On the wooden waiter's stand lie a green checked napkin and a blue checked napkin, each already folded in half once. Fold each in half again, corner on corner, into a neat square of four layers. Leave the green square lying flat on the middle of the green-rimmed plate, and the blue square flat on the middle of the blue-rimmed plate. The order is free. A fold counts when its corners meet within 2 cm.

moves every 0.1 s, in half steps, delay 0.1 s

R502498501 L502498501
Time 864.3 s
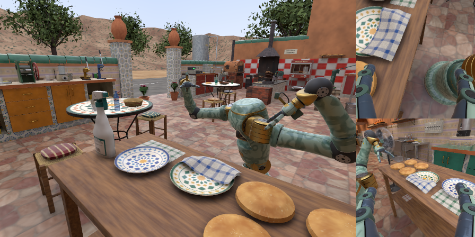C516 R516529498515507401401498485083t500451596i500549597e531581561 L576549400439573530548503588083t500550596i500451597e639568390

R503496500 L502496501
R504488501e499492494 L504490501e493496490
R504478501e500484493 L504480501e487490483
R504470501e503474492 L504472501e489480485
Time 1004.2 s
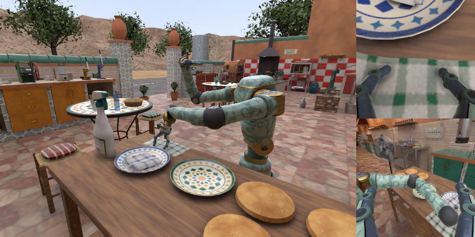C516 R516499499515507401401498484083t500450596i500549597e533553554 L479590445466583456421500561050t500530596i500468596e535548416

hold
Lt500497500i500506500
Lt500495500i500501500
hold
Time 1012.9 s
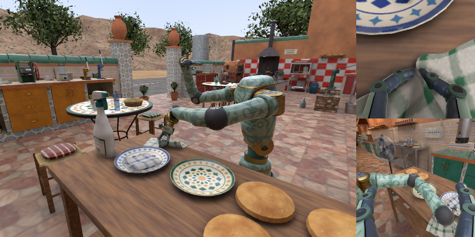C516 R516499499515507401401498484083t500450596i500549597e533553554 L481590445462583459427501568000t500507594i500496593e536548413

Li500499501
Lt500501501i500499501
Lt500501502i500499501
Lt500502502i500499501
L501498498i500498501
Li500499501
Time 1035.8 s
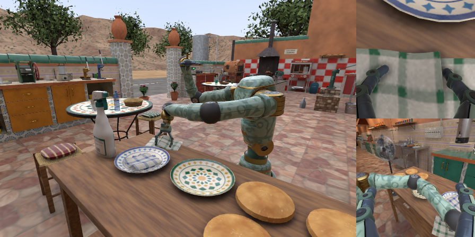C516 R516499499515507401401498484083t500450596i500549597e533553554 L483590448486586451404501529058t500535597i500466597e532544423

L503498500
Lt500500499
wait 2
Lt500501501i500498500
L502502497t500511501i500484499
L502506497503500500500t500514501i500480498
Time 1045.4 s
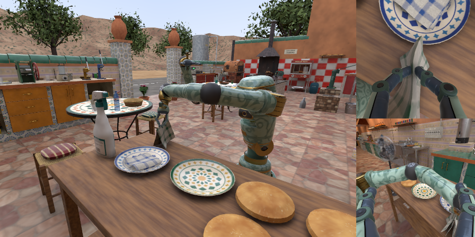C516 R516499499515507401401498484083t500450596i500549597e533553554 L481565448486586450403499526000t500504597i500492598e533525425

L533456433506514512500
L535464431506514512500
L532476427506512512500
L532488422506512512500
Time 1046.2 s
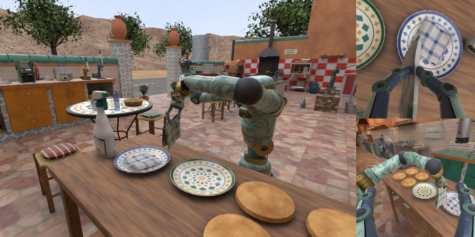C516 R516499498515507401401498484083t500450596i500549597e533553554 L493553418462585463412480543000t500504597i500493598e555520390

L530506423506512512500
L530506428505512511500
L525506437503510510500
L520504448503508507500
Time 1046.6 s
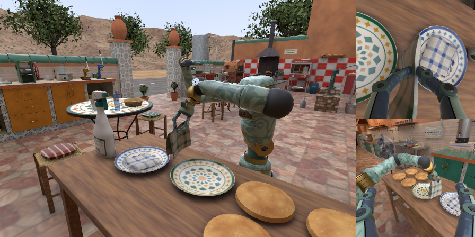C516 R516499498515507401401498484083t500450596i500549597e533553554 L499555401452582470419470550000t500504597i500493598e571527378

L514502463501506506500
L510500480502504504500
L505500493
hold
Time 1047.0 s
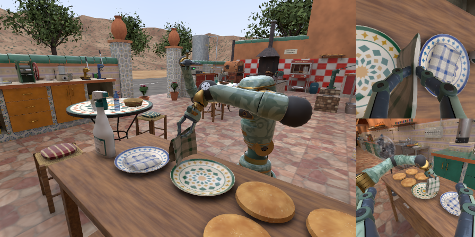C516 R516499498515507401401498484083t500450596i500549597e533553554 L502556392447581474423466553000t500504597i500493598e580531374

hold
hold
hold
hold
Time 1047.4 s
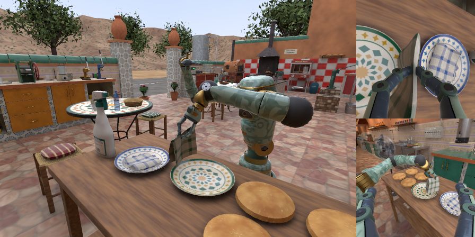C516 R516499498515507401401498484083t500450596i500549597e533553554 L502556392447581474423466553000t500504597i500493598e580531374

L502496504
hold
hold
hold
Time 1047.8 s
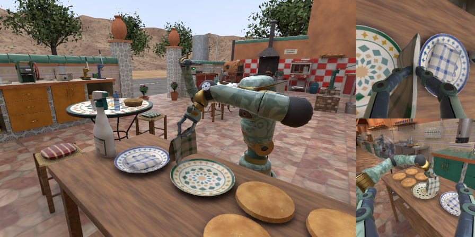C516 R516499498515507401401498484083t500450596i500549597e533553554 L502556393447581474423466553000t500504597i500493598e580531374

hold
hold
hold
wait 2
L510512497
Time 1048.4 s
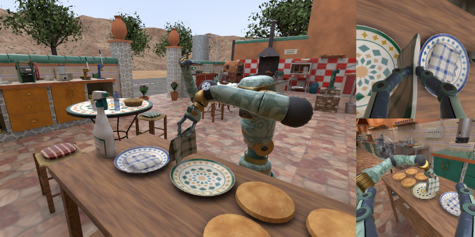C516 R516499498515507401401498484083t500450596i500549597e533553554 L502556393447581474423466553000t500504597i500493598e580531374

L517524493
L521530491
L525534489500500503500
L530528482504500508500
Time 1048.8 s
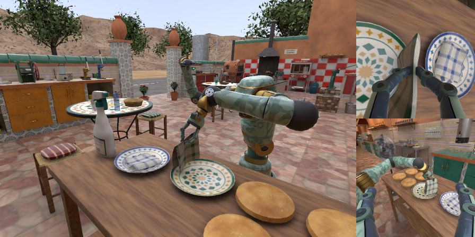C516 R516499498515507401401498484083t500450596i500549597e533553554 L505561391446580474423466553000t500504597i500493598e583533373

L535522478509500511500
L536518477511500515500
L536520477512500518500
L535524478513500519500
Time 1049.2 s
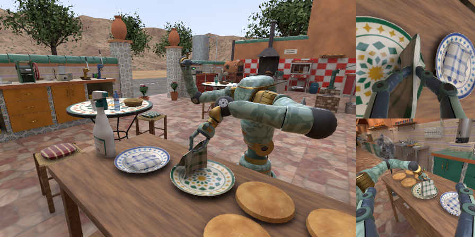C516 R516499498515507401401498484083t500450596i500549597e533553554 L512566386439576480427455551000t500504597i500493598e595538371

L532526479515500520500
L532528479515500520500
L532528479513500519500
L531530481512500518500e554522514
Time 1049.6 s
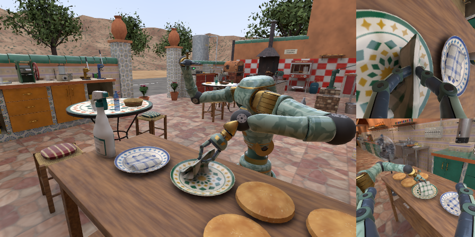C516 R516499498515507401401498484083t500450596i500549597e533553554 L519572381428568487435439545000t500504597i500493598e610543373

L530530482512500518500e546520515
L527532483513500517500e538518515
L525532486510500514500
L519528491506500512500
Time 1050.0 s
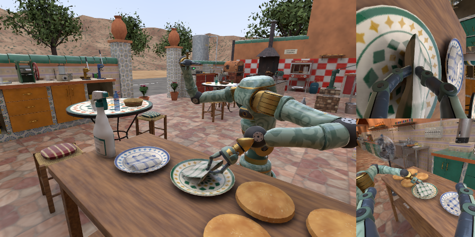C516 R516499498515507401401498484083t500450596i500549597e532553554 L525580377420559493443427539000t500504597i500493598e621548376

L512522494506502509500
L507512497
hold
hold
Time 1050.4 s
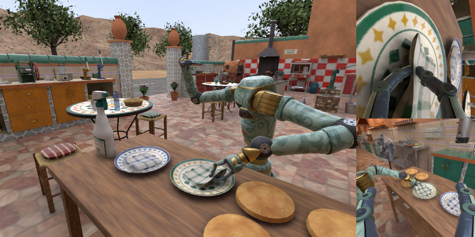C516 R516499498515507401401498484083t500450596i500549597e532553554 L527584376417555495447423537000t500504597i500493598e625549378

hold
L500496497
L499496494
L497498493
L499498494i500522488
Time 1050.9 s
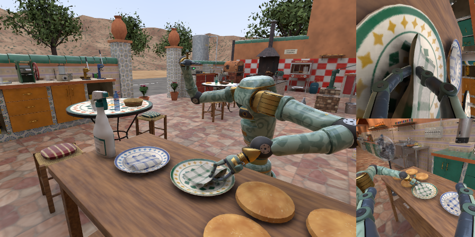C516 R516499498515507401401498484083t500450596i500549597e532553554 L526583375417555495447423537000t500504597i500493598e625548378

L500496497t500494495i500513493
L503494500t500510500i500495499
L503492500t500522499i500482499
L506492499t500523499i500478499
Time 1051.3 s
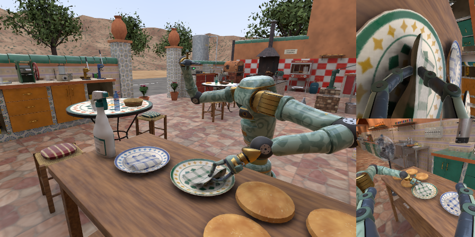C516 R516499498515507401401498484083t500450596i500549597e532553554 L526583374417555495447423537005t500509597i500492596e624548377

L506492499t500516499i500482500
L506492499i500491500
L507492497t500501500i500497500
L511492495
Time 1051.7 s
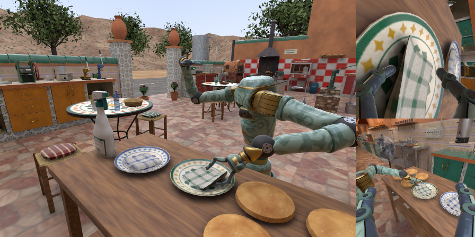C516 R516499498515507401401498484083t500450596i500549597e532553554 L527582374417555495447423537045t500528596i500473597e625547378

L526488494
L541478495498500496500
L548464495494500491500
L546450498489500485500t500506500i500494500e533492516
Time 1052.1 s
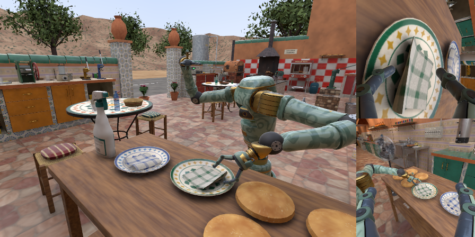C516 R516499498515507401401498484083t500450596i500549597e532553554 L533578372418557495446425538044t500528596i500473597e630546380

Re500500497 L533442502484500478500t500517500i500482500e513488507
L520442507480500473500t500520500i500479500e492480494
L506446512481500472500
L501450513481498474500t500507499
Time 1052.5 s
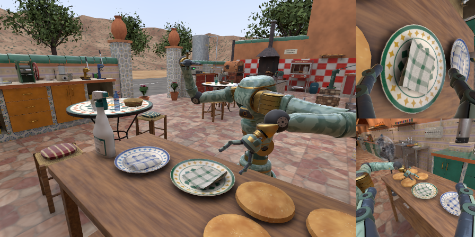C516 R516499498515507401401498484083t500450596i500549597e532553554 L539567373429569487434441546079t500545597i500455597e634542382

L500462510487500481500
L500474507491500489500t500501500
L501488506495500494500
hold
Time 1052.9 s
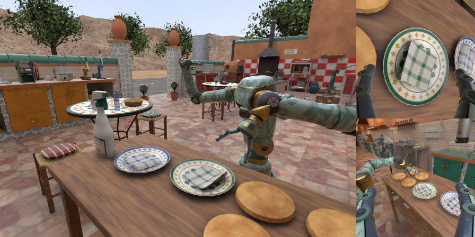C516 R516499498515507401401498484083t500450596i500549597e532553554 L539560374438576480427454551083t500550596i500451597e628539378

L502498501
hold
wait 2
L499500502501492498500t500491500i500512500
L496502502502484494500t500488500
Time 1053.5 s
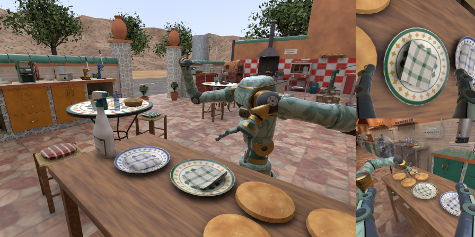C516 R516499498515507401401498484083t500450596i500549597e532553554 L539560374439576479426455550083t500549596i500451597e627539378

L493504503504478491500t500489500i500511500
L492504501505472489500t500491499i500510499
L490506500505468486500t500493500i500504500
L489506502505466486500i500504500
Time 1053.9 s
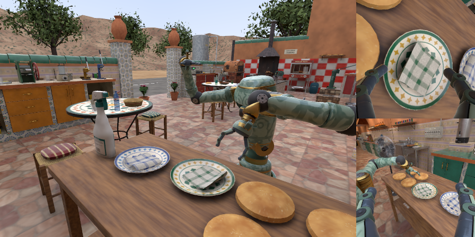C516 R516499498515507401401498484083t500450596i500549597e532553554 L537561374449581472415459534058t500535596i500466597e621538376

L492506501505466486500t500501501i500508500
L492506501507468487500t500488500i500527495
L492506501507468487500t500499500i500501500
L490506503505468486500t500499499
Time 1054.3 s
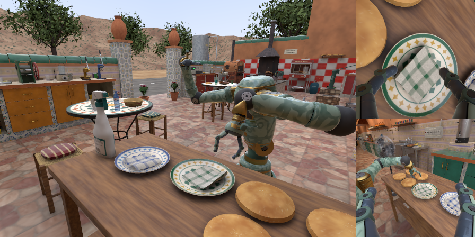C516 R516499498515507401401498484083t500450596i500549597e532553554 L535563374466587465406467510037t500528597i500481596e611537373

L489506502505468486500
L490506500507468487500
L492506501507468487500t500501500
L492506501505468486500
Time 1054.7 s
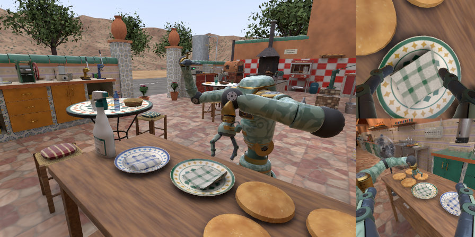C516 R516499498515507401401498484083t500450596i500549597e532553554 L533565374484592463404477485049t500531596i500470597e600538371

L490506500505468486500
L490506500505468486500
L490506500505466486500
L490506500507468487500
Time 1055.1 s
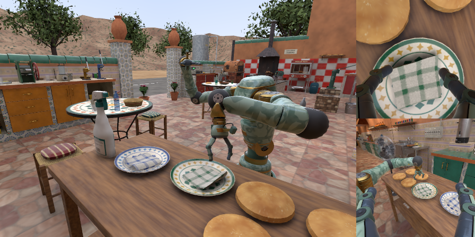C516 R516499498515507401401498484083t500450596i500549597e532553554 L530567374503594465409488461051t500531596i500470597e590539372

L490508500507468487500
L492512501504470488500e463500508
L492528504504478491500e474498506
L494542505502488497500
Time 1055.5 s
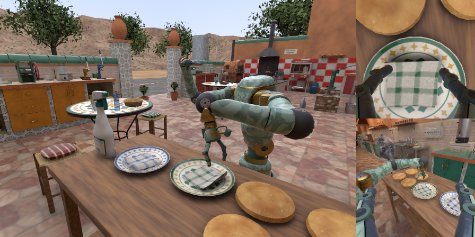C516 R516499498515507401401498484083t500450596i500549597e532553554 L528570374519594472419498441051t500531596i500470597e582539373

L495540507501496498500
L498526506
L500512503
hold
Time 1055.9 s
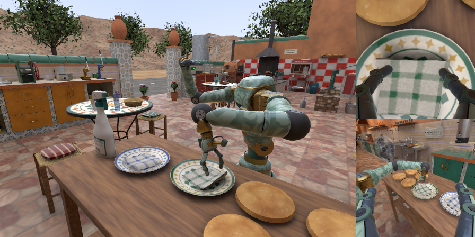C516 R516499498515507401401498484083t500450596i500549597e532553554 L527577375522594473422500438051t500531596i500470597e580540374

hold
hold
L504508505
L505518506
L505522503
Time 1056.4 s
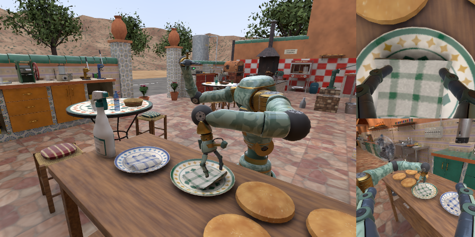C516 R516499498515507401401498484083t500450596i500549597e532553554 L527579375521594473421500438051t500531596i500470597e580541374

L504522501
L503520500
L504518498
L505516496
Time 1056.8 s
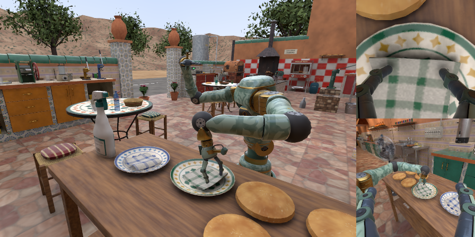C516 R516499498515507401401498484083t500450596i500549597e532553554 L528584375521594473421500438051t500531596i500470597e581542374

L505514496
L504512498
L503510500
L503512500
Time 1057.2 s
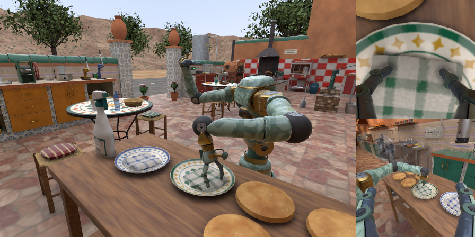C516 R516499498515507401401498484083t500450596i500549597e532553554 L528587374521594473421500438050t500531596i500470596e581542373

Li500498501
hold
Li500497501
L503500500i500496502
L503492500
L503478500
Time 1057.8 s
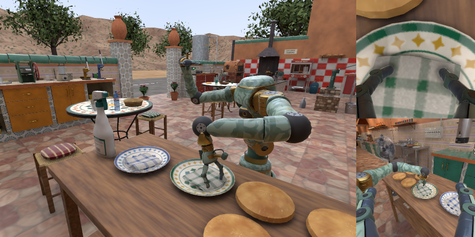C516 R516499498515507401401498484083t500450596i500549597e532553554 L528587374522594474421501438049t500531596i500471596e581543373

L503462502i500497501
L500452507i500500499
L498450506i500502499
L499468504
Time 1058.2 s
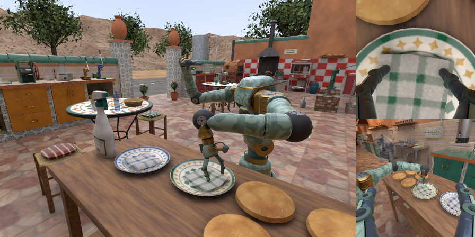C516 R516499498515507401401498484083t500450596i500549597e532553554 L528580375521594473421500438053t500531596i500467598e581541373

hold
hold
hold
L494492505497506500500t500489500i500512500
L486484510496514502500
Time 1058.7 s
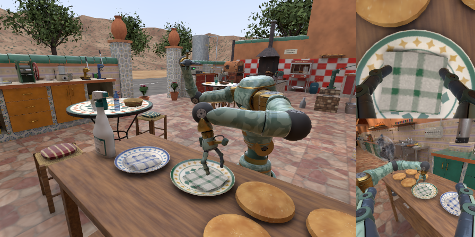C516 R516499498515507401401498484083t500450596i500549597e532553554 L528576375521594473421500438051t500531596i500469597e581541374

L476476513494524501500i500512500
L468472514493532500500t500489500i500511500
L463472518493536500500t500490497i500514496
L462474519493536503500t500496500i500504500
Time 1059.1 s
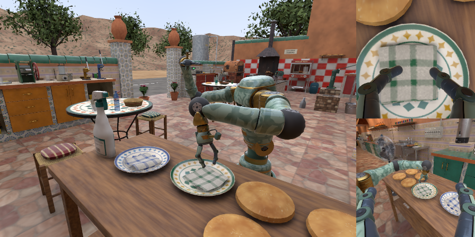C516 R516499498515507401401498484083t500450596i500549597e532553554 L522572377516593467412498452026t500519597i500482597e576540375

L457484519493536503500t500492497i500512496
L453494521493536500500t500482492i500524487
L452498522493534500500t500496499i500506498
L452498522492534501500t500506503i500491504
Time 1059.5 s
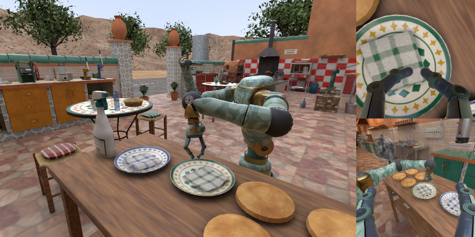C516 R516499498515507401401498484083t500450596i500549597e532553554 L512569381505591459402496478000t500507593i500497593e569539378

L453498521492536501500
L454498519493536503500
L453498518493536503500
L453500521492536501500e472492519
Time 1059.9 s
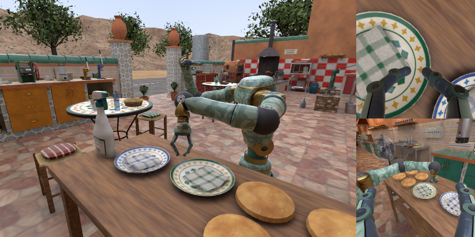C516 R516499498515507401401498484083t500450596i500549597e532553554 L501569385493589454400495505012t500512596i500489596e563539381

L453500521493536500500
L453498521494534501500
L453498521493534503500
L452498519492536501500
